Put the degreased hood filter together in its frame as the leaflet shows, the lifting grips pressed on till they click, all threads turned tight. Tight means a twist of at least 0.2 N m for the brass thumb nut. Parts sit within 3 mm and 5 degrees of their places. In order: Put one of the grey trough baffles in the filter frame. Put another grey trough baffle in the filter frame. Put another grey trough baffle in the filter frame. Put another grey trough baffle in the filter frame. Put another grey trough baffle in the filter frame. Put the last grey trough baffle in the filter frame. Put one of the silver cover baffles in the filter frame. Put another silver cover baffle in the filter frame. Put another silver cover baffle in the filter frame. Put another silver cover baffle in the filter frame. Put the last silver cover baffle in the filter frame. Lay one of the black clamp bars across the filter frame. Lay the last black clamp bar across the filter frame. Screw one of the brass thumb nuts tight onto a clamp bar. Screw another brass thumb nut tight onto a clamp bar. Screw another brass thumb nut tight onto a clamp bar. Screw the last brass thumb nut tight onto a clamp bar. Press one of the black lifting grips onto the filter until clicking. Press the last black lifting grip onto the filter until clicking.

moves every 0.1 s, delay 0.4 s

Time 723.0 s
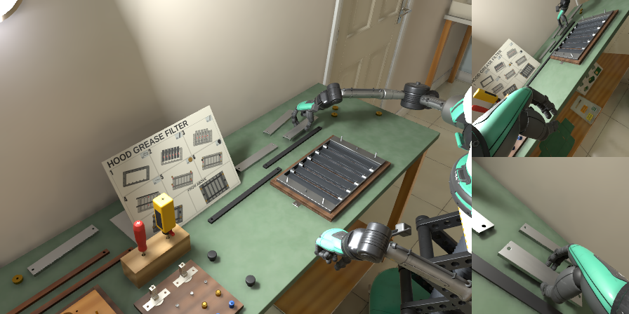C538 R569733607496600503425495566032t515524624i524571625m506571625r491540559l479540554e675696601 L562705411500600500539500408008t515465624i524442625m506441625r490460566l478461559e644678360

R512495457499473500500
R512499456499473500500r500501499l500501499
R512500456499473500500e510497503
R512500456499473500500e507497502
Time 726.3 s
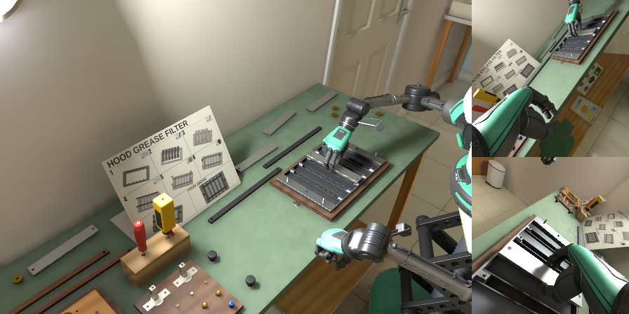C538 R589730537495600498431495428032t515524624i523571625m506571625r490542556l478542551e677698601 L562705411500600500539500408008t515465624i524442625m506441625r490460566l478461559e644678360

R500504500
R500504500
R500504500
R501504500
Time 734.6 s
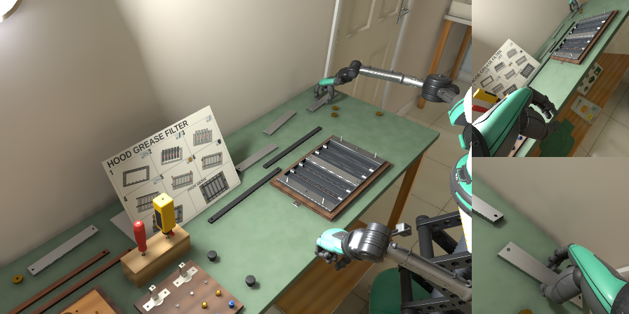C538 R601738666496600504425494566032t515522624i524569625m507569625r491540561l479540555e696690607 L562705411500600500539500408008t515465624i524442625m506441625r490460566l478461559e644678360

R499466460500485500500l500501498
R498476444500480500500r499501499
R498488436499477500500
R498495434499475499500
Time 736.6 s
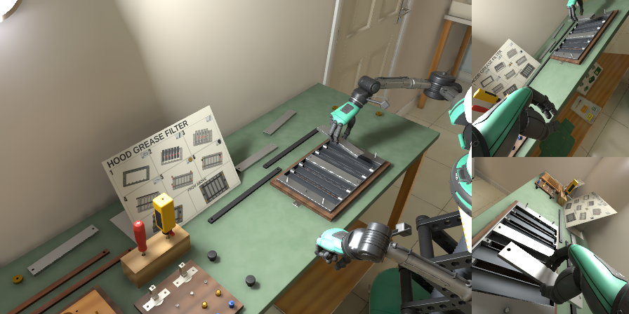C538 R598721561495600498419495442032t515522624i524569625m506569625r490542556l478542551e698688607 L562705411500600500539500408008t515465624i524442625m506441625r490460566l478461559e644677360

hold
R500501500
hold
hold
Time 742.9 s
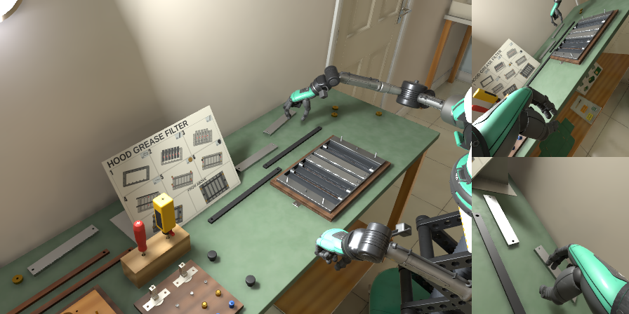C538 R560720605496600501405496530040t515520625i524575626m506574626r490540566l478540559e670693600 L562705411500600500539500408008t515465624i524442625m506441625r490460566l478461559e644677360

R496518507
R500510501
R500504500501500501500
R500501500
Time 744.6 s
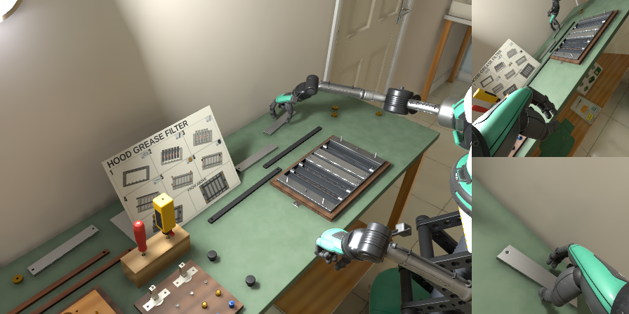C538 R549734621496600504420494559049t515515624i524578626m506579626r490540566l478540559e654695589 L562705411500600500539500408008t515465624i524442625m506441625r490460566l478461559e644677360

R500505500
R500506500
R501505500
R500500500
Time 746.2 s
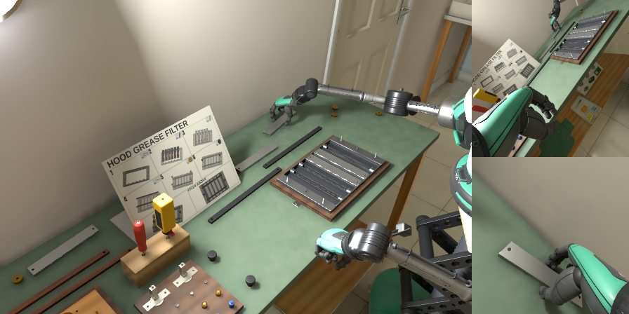C538 R549738621496600504420495559038t515520625i524573626m506573626r490540566l478540559e654696588 L562705411500600500539500408008t515465624i524442625m506441625r490460566l478461559e644677360

Rt501510498i499494499m500495498r500500497l501501497
R500499500r500500497
R500493500r500500497l500500498
R500486500r500500497l500500498
R503472497499498500500
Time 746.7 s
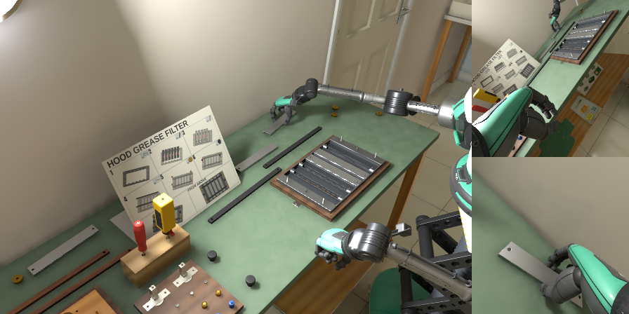C538 R549738621496600504420495559033t515523624i523570625m507571625r490540563l479540557e654696588 L562705411500600500539500408008t515465624i524442625m506441625r490460566l478461559e644677360

R508462491499495500500i500495499r500501497l500501498
R518462480500488500500
R528471468500480500500
R535484461499475500500t500510498m499496499r499501499l500501498
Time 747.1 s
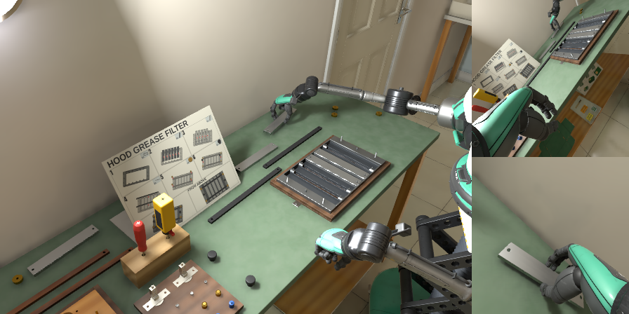C538 R549735621496600504420495559032t515523624i523570625m507570625r490540560l479540554e654695589 L562705411500600500539500408008t515465624i524442625m506441625r490460566l478461559e644677360

R537492459499474500500
R537498459499474499500e540499518
R537499459499474499500t501510498r500501499
R537499459498474499500
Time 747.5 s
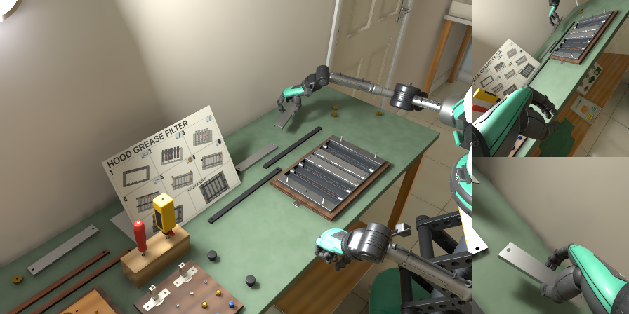C538 R557721612495600503409494542032t515523624i524570625m507570625r490541557l478541553e662694595 L562705411500600500539500408008t515465624i524442625m506441625r490460566l478461559e644677360

R537500459498474499500
R536500459499474499500
R536500459499474499500
R536499459499474499500
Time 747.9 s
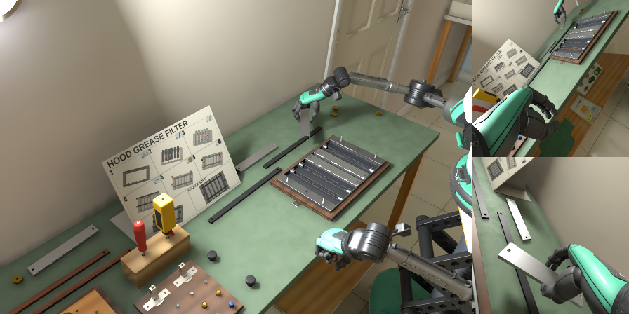C538 R572720596494600502400494508032t515523624i524570625m506570625r490542556l478542551e679694603 L562705411500600500539500408008t515465624i524442625m506441625r490460566l478461559e644678360

R537500459498474499500
R536501459498474500500
R536502459499474500500
R533506462499477499500
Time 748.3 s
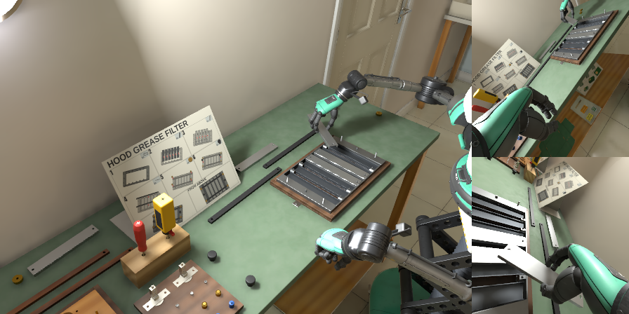C538 R586720579494600500404495472032t515523624i524570625m506570625r490542556l478542551e691692606 L562705411500600500539500408008t515465624i524442625m506441625r490460566l478461559e644678360

R529510468499480499500
R518514479499487499500
R509515490499493500500
R502510498
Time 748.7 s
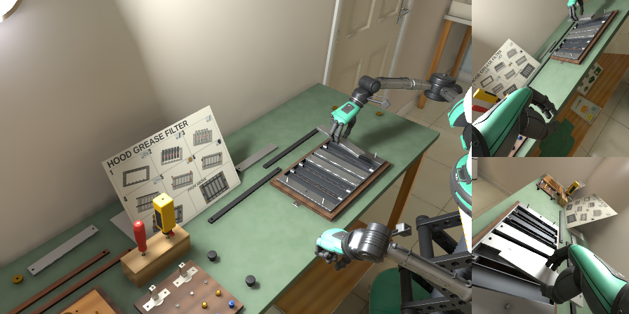C538 R601721563495600498420494440032t515523624i524570625m506570625r490542556l478542551e699689607 L562705411500600500539500408008t515465624i524442625m506441625r490460566l478461559e644678360

R501504500
R500500500
hold
hold
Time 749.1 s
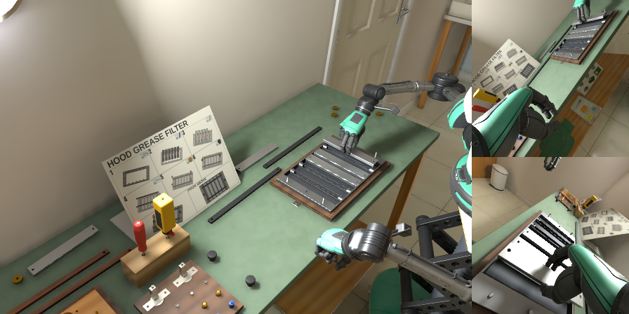C538 R608726556496600496431494428032t515523624i524570625m506570625r490542556l478542551e702689607 L562705411500600500539500408008t515465624i524442625m506441625r490460566l478461559e644678360

R500501500500500499500
R499503499501501498500
R498504499
R499504499501500499500
R500505500
R500505500
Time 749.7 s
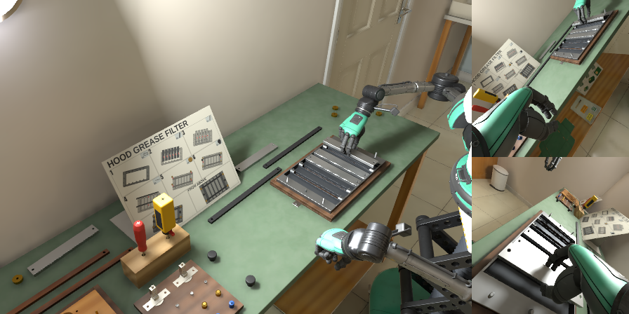C538 R608727556496600496431494428032t515523624i524570625m506570625r490542556l478542551e702689607 L562705411500600500539500408008t515465624i524442625m506441625r490460566l478461559e644678360

R500505500
R500505500
R501505500
R501505500
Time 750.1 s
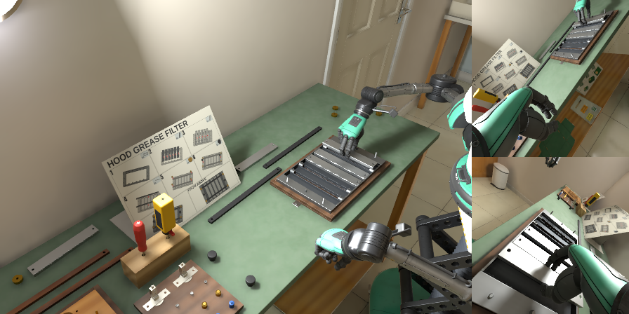C538 R607729555498600497430497428032t515523624i524570625m506570625r490542556l478542551e701690607 L562705411500600500539500408008t515465624i524442625m506441625r490460566l478461559e644678360

R501505500
R500505500
R500505500
R500504500
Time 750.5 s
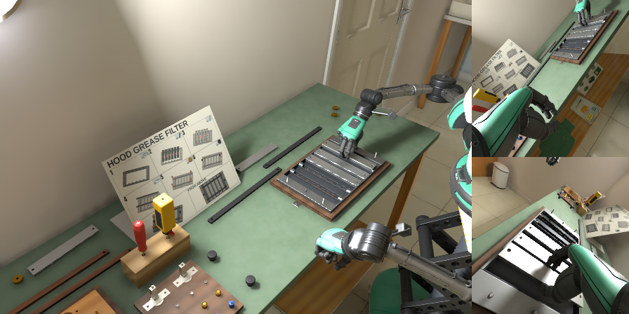C538 R607731556498600497430497428032t515523624i524570625m506570625r490542556l478542551e701691607 L562705411500600500539500408008t515465624i524442625m506441625r490460566l478461559e644678360

R500504500
R500504500
R500499500
hold
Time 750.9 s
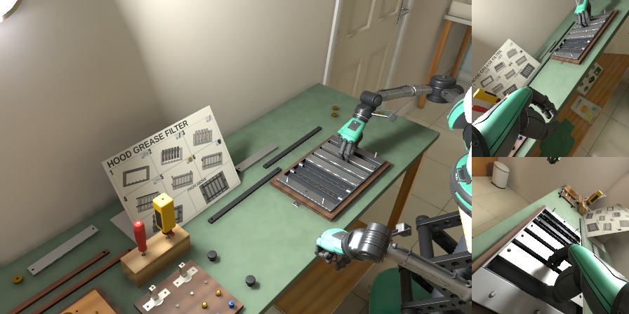C538 R607733556498600497430497428032t515523624i524570625m506570625r490542556l478542551e701691607 L562705411500600500539500408008t515465624i524442625m506441625r490460566l478461559e644678360

hold
Ri499494499m501497500r500501500
hold
hold
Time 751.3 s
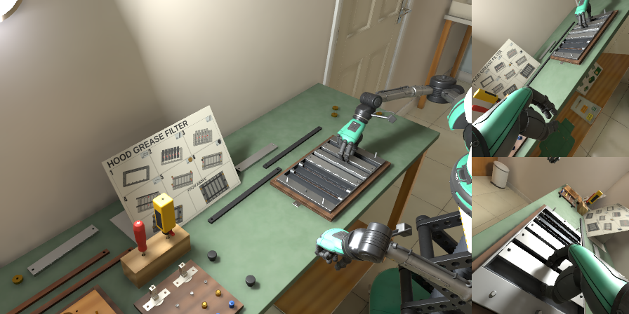C538 R607734556498600497430496428032t515523624i524570625m506570625r490542556l478542551e701691607 L562705411500600500539500408008t515465624i524442625m506441625r490460566l478461559e644678360

R501500500t501509498i499495499 L495499497500497500500t500502500i500498500m500498500
Rt500504500i500498500m500499500 L489499494500492500500t500507500i500492500m500493500
Rt500499500i500501500m499500500 L479498488500484500500t500512500i500487500m500488500
R501499500t500499500i500501500m500501500 L470498482500478500500t500516500i500484500m500484500
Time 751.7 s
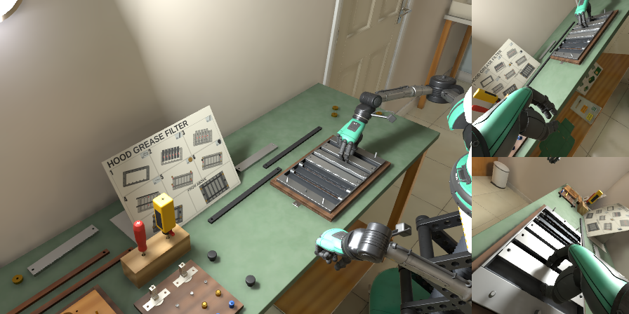C538 R607734556498600497430497428032t515523624i524570625m507570626r490543556l478542551e701691607 L562705411500600500539500408008t515465624i524442625m506441625r490460566l478461559e644678360

R500494500t500498500i500502500m500502500 L461498477500472500500t500514500i500487500m500487500
R500486501t500498500i500502500m500503500 L455498474500467501500
R500473506500501500500t500498500i500502500m500503500 L453497473500465501500
R502463514i500502500r500498503l501498502 L452497472499465501500
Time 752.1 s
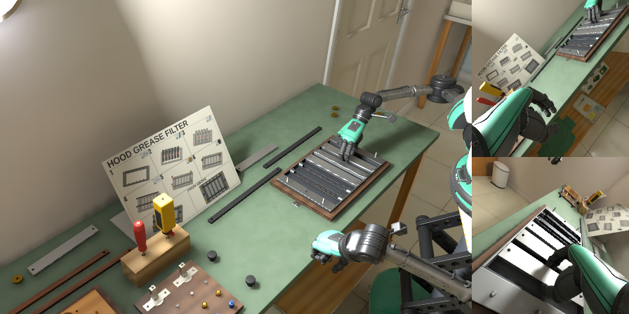C538 R607734556498600497430496428034t515522624i524571626m507571626r490543556l478542551e701691607 L557704409500600500549500413022t515472624i524434625m506434625r490460566l478461559e643678361

R504462530501503499500r500497504l500499503 L452497472499465501500
R507468545501505499500r500498506l500498506 L452496473499465501500
R509474555501506499500m500500499l500499504 L452497473499465501500
R510478558501506499500 L453497474499465501500e465492531
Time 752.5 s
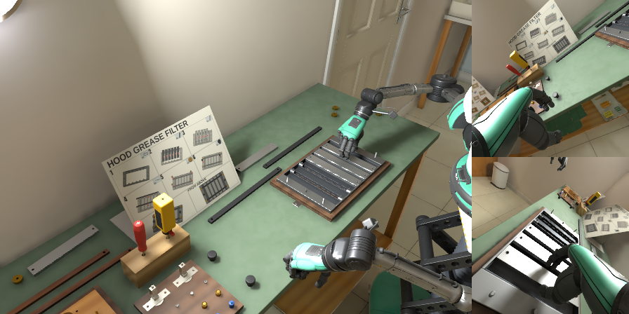C538 R608729556498600497430497429039t514520624i524573626m507574626r490543556l478542551e701690607 L540704399501600501581500442049t515485624i524422625m506421625r490460566l478461559e636679364

R510481559501505499500r500500502l500500502 L457498475499468501500
R509482558501505499500r500500502 L462497478499472501500
R508483553501505499500r500500502 L473498484498480501500
R508485545501505499500r500500502l501500501 L483498491498487501500
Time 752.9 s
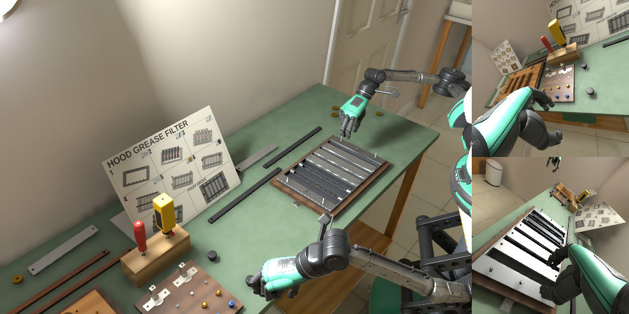C538 R610715572498600499426498433040t514520624i524574626m507575626r490540562l478540556e707683608 L521702388501600501599499486049t515485624i524421625m506421625r490460566l478461559e624680373

R506489532501504499500 L492499495
R504492520
R502497509
R501499503
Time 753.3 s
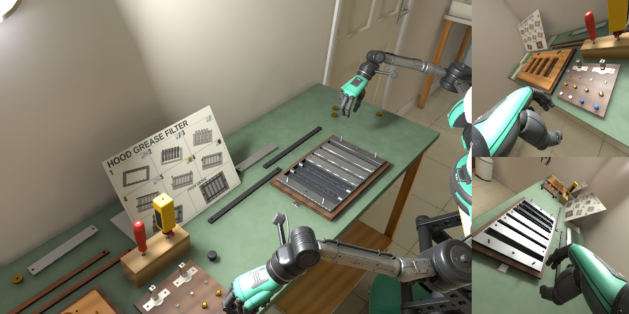C538 R613707595499600499421499438040t514520624i524574626m507575625r490540565l478540558e712678607 L506702380501600501597499524049t515485624i524421625m506421625r490460566l478461559e611675387

hold
hold
L500499500500499500500
B500502498
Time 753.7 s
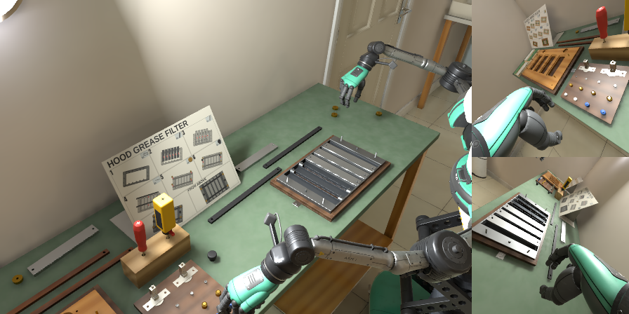C538 R615704605500600500419500441040t514520624i524574626m507575625r490540566l479540559e712678607 L504702378500600500596500529049t515485624i524421625m506421625r490460566l478461559e609674390

B500507495
B500512492
L500501498 B500517489
B500523485
B501528481
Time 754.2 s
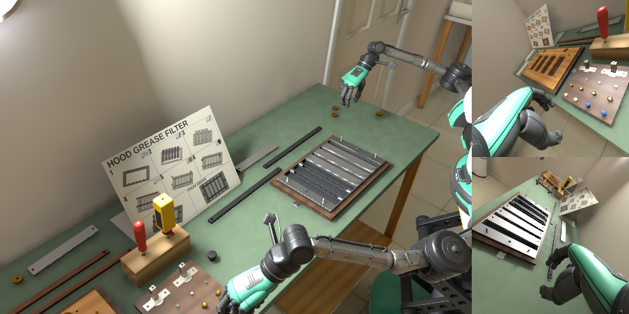C538 R616704605500600500419500441040t514520624i524574626m507575625r490540566l479540559e712678607 L503701379500600500596500530049t515485624i524421625m506421625r490460566l478461559e609674391

B501532477
B501537474
B501542471
B502546469
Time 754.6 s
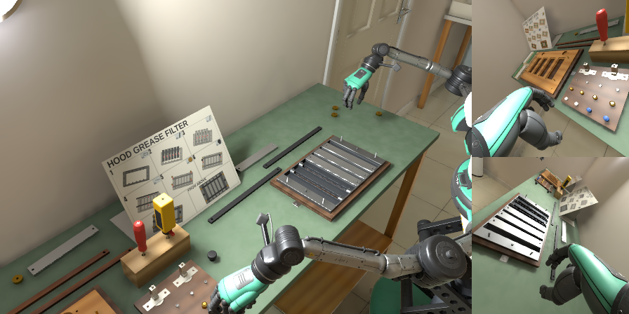C538 R618704601500600500417500444040t514520624i524574626m507575625r490540566l479540559e714678600 L498701378500600500597500526049t515485624i524421625m506421625r490460566l478461559e604674387

B502550466
B502554463
B502557460
B502560459
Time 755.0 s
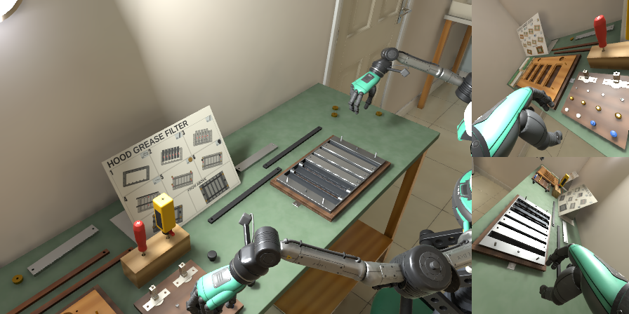C538 R623704592500600500413500451040t514520624i524574626m507575625r490540566l479540559e718678585 L486701379500600500598500519049t515485624i524421625m506421625r490460566l478461559e594674380

B502563457
B503566455
B503568453
B503569452
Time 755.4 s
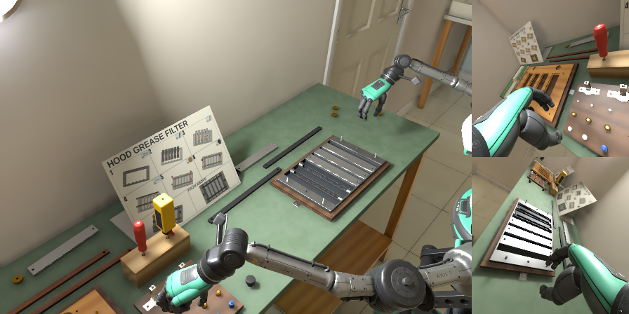C538 R629704578500600500408500460040t514520624i524574626m507575625r490540566l479540559e723678563 L470701382500600500600500508049t515485624i524421625m506421625r490460566l478461559e578674371

B503571451
B504572450
B504573450
B504573449
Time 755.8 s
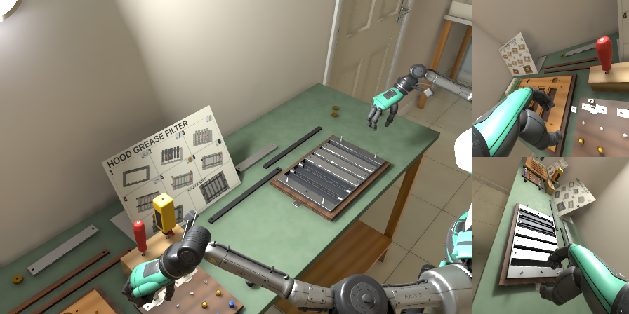C538 R633704561500600500404500472040t514520624i524574626m507575625r490540566l479540559e725678534 L451701386500600500600500495049t515485624i524421625m506421625r490460566l478461559e557674363

B503574449
B503573450
B503572451
B504570451
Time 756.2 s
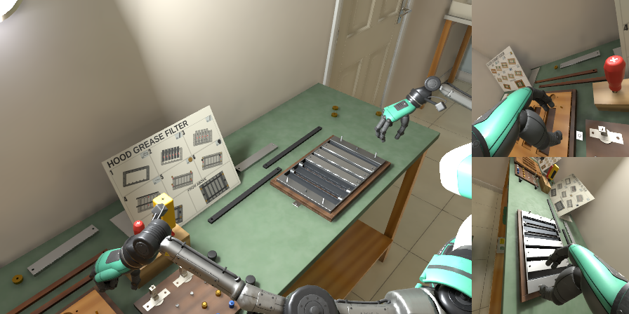C538 R636704543500600500401500486040t514520624i524574626m507575625r490540566l479540559e723678503 L431701395500600500598500481049t515485624i524421625m506421625r490460566l478461559e533674357

B503569452
B503567454
B503565456
B503562458
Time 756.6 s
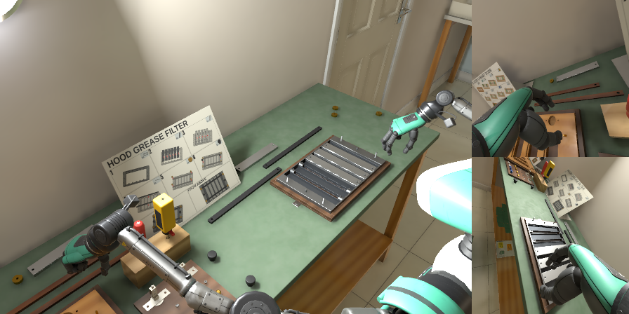C538 R636704523500600500400500500040t514520624i524574626m507575625r490540566l479540559e716678472 L412701406500600500595500468049t515485624i524421625m506421625r490460566l478461559e508674354

B502559459
B502555461
B502552464
B501548467
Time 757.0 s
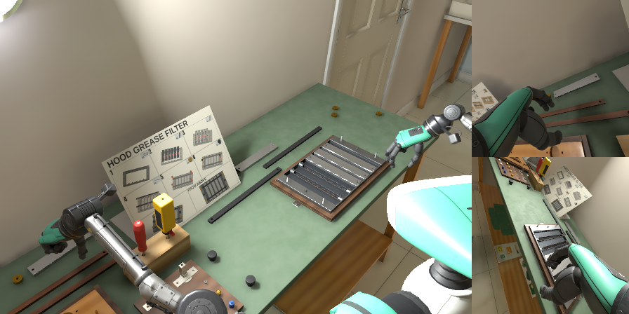C538 R634704508500600500401500512040t514520624i524574626m507575625r490540566l479540559e707678444 L398701417500600500590500457049t515485624i524421625m506421625r490460566l478461559e484674355

B501544470
B501540473
B501536476
B501531479
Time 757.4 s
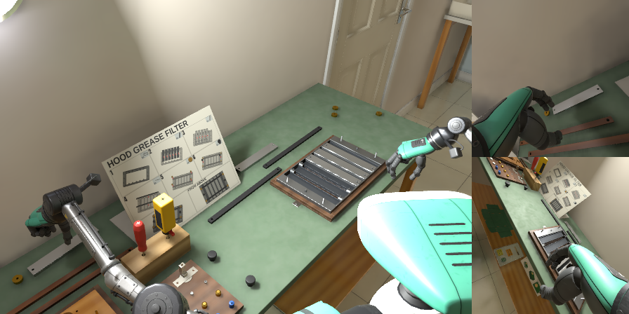C538 R630704492500600500403500524040t514520624i524574626m507575625r490540566l479540559e696678422 L385702431500600500584500446049t515485624i524421625m506421625r490460566l478461559e465674358

B501525482
B500520486
B500515489
B500510493
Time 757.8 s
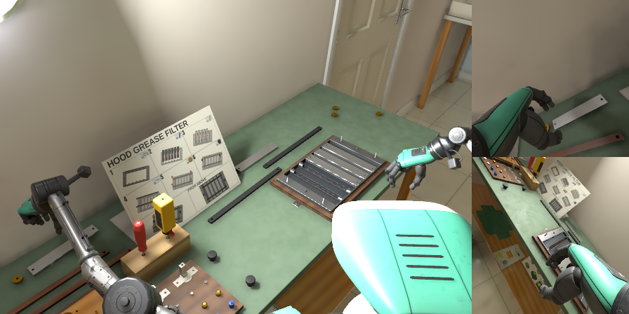C538 R627704482500600500405500531040t514520624i524574626m507575625r490540566l479540559e686678407 L377702439500600500580500440049t515485624i524421625m506421625r490460566l478461559e451674361

B500505496
hold
hold
hold
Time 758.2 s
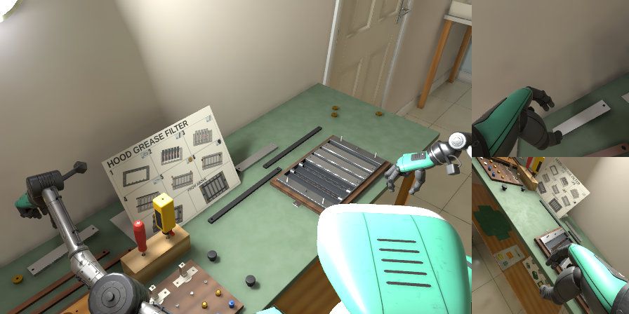C538 R625704477500600500406500534040t514520624i524574626m507575625r490540566l479540559e681678399 L374702444500600500578500437049t515485624i524421625m506421625r490460566l478461559e444674363

hold
hold
L500505501
L500511503
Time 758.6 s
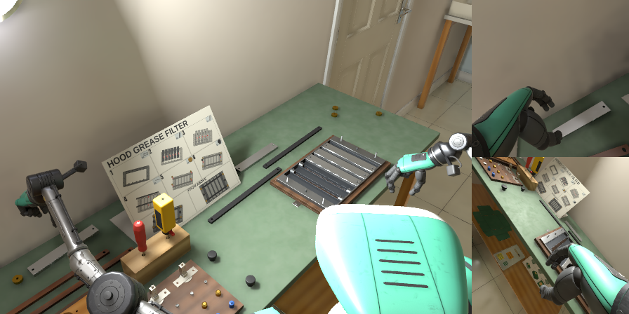C538 R625704477500600500406500535040t514520624i524574626m507575625r490540566l479540559e680678398 L374702445500600500578500437049t515485624i524421625m506421625r490460566l478461559e443674364

L500521505501501501500
L500531508
L500541508502501502500
L501546509502501503500
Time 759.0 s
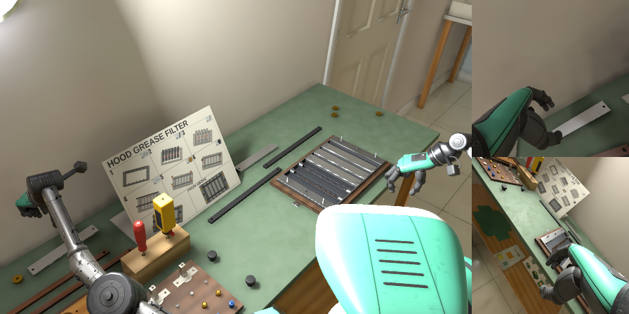C538 R625704477500600500406500535040t514520624i524574626m507575625r490540566l479540559e680678398 L374703445500600500578500437049t515485624i524421625m506421625r490460566l478461559e443674364

L500545505502501503500
L501539504502501502500
L500527501
L500517500
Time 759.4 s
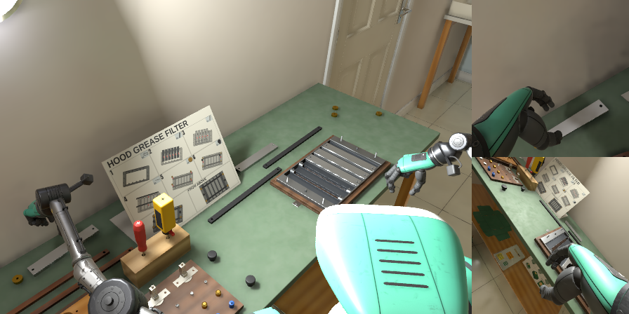C538 R625704477500600500406500535040t514520624i524574626m507575625r490540566l479540559e680678398 L374716448498600502577502436049t515485624i524421625m506421625r490460566l478461559e442679363

L500508499
hold
hold
hold
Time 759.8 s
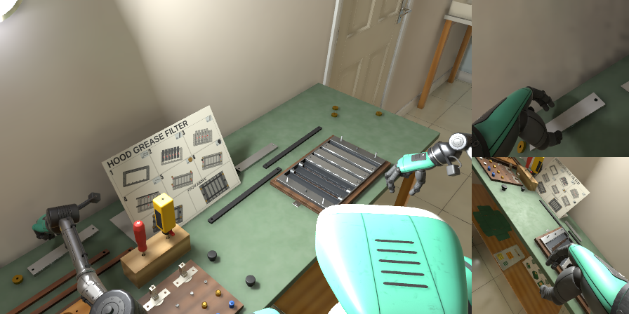C538 R625704477500600500406500535040t514520624i524574626m507575625r490540566l479540559e680678398 L374730450496600503576505435049t515485624i524421625m506421625r490460566l478461559e442687361

L500500500
L500501500
L500502501
L499503501
L500504500
L500505500
L500505500
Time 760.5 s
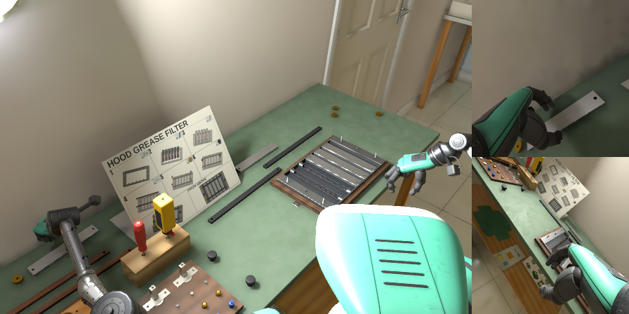C538 R625704477500600500406500535040t514520624i524574626m507575625r490540566l479540559e680678398 L374732450496600503576506435049t515485624i524421625m506421625r490460566l478461559e442688361

L500505500
L500505500
L500505500
L500505500
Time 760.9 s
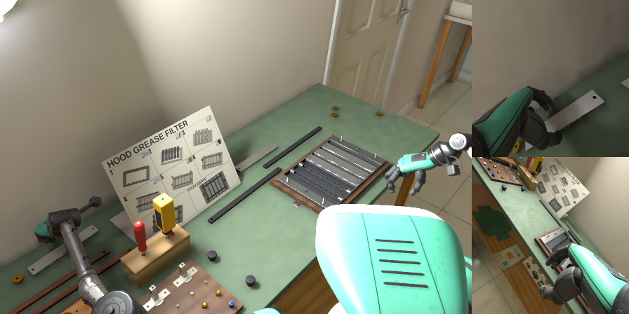C538 R625704477500600500406500535040t514520624i524574626m507575625r490540566l479540559e680678398 L374734450496600503576505435049t515485624i524421625m506421625r490460566l478461559e442688362

L500505499
L500505499
L500505500
L500506500
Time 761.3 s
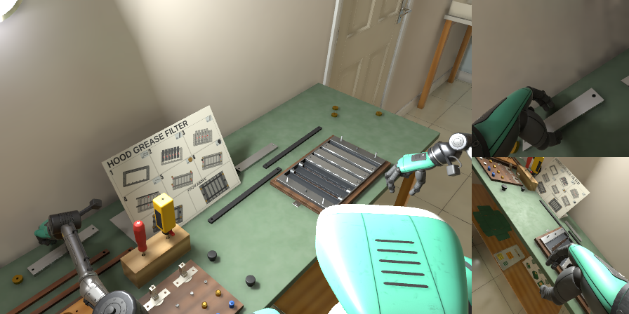C538 R625704477500600500406500535040t514520624i524574626m507575625r490540566l479540559e680678398 L374736450496600503576505435049t515485624i524421625m506421625r490460566l478461559e442689362

L501506500
L500505500
L500500500
hold
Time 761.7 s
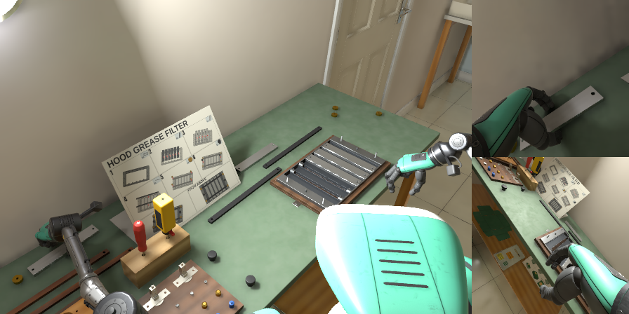C538 R625704477500600500406500535040t514520624i524574626m507575625r490540566l479540559e680678398 L374738450496600503576505435049t515485624i524421625m506421625r490460566l478461559e443690362

hold
hold
hold
hold
